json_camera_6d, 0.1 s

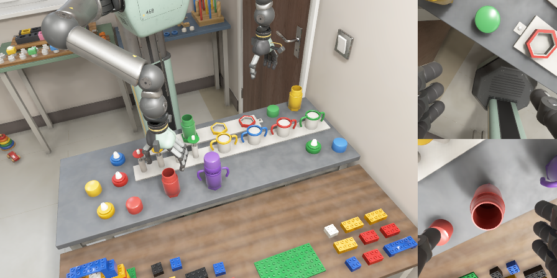R -141 73 1069, 6 73 68, 99 5 -14, 98, tips 0 -59 145, 23 56 147, 0 56 147, -23 56 147. L 222 -292 1358, 7 73 68, -70 53 -49, 91, tips 0 55 145, 23 -54 146, 0 -54 147, -23 -54 146. Base. Camera 933, -7 -73 -68
{"right": {"position": [-0.141, 0.073, 1.069], "rotation": [0.134, -0.686, 0.715, 0.989, 0.045, -0.141], "gripper": 0.098, "thumb": [0.000, -0.059, 0.145], "index": [0.023, 0.056, 0.147], "middle": [0.000, 0.056, 0.147], "ring": [-0.023, 0.056, 0.147]}, "left": {"position": [0.222, -0.292, 1.358], "rotation": [0.714, 0.443, -0.542, -0.697, 0.525, -0.489], "gripper": 0.091, "thumb": [0.000, 0.055, 0.145], "index": [0.023, -0.054, 0.146], "middle": [0.000, -0.054, 0.147], "ring": [-0.023, -0.054, 0.146]}, "base": [0.000, 0.000, 0.000]}

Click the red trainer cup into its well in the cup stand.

{"right": {"position": [-0.142, 0.091, 1.083], "rotation": [0.168, -0.678, 0.715, 0.983, 0.066, -0.169], "gripper": 0.089, "thumb": [0.000, -0.049, 0.147], "index": [0.023, 0.049, 0.147], "middle": [0.000, 0.049, 0.147], "ring": [-0.023, 0.049, 0.147]}, "left": {"position": [0.295, -0.279, 1.361], "rotation": [0.754, 0.409, -0.514, -0.653, 0.549, -0.522], "gripper": 0.091, "thumb": [0.000, 0.055, 0.145], "index": [0.023, -0.054, 0.146], "middle": [0.000, -0.054, 0.147], "ring": [-0.023, -0.054, 0.146]}, "base": [0.000, 0.000, 0.000]}
